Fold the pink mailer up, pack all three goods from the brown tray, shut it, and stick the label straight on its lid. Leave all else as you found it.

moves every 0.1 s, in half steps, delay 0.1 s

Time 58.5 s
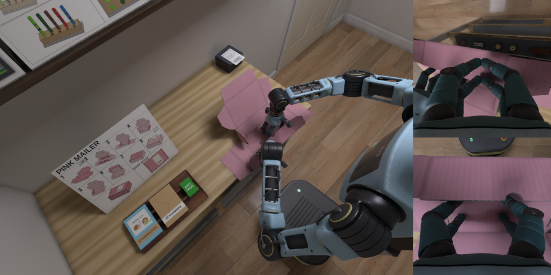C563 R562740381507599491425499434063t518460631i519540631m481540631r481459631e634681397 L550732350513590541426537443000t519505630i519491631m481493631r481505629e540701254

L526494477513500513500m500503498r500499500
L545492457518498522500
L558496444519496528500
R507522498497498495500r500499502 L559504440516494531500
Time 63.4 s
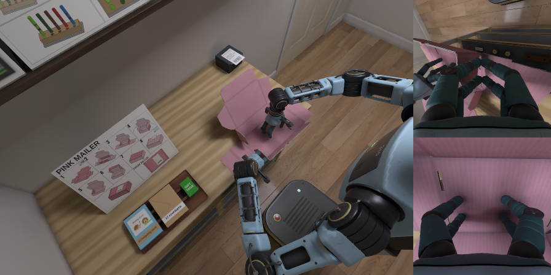C563 R562739381507599491425500434063t518460631i519540631m481540631r481460631e634681397 L538732335533583544431554451000t519505631i519492631m481493630r481507630e527685236

Rm500501500
hold
hold
R505514497 L454496506499498514500
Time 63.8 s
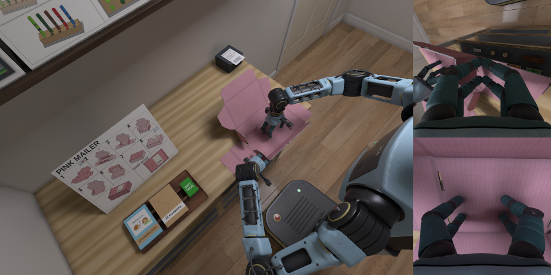C563 R562739381507599492425500434063t518460631i519540631m481540631r481460631e634681397 L538732334533584544431553451000t519505631i519492631m481493630r481507630e527684234

R507508498 L407490510499496527500i500502499
R505506497m500500501 L370488518498494537500
L365488527500494536500
Rm500500501 L378492553500496526500
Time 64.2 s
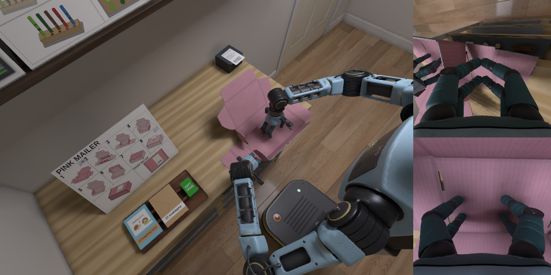C563 R562739381509599491425501434063t518460631i519540631m481541631r481461631e633681397 L526731335522587544426545449000t519505630i519491631m481493630r481507630e525682236

Rm500500501r500499500 L391498581
L403504601
L413510605
L432522584
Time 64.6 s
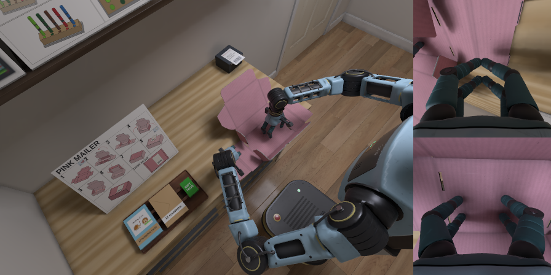C563 R562739381509599491425500433063t518460631i519540631m481540631r481460631e634681397 L506731346513589544423537448000t519505630i519491631m481493630r481507630e522685249

L456534557i500503498
L479542529
Rm500499501 L495542509
L509530492i500503499
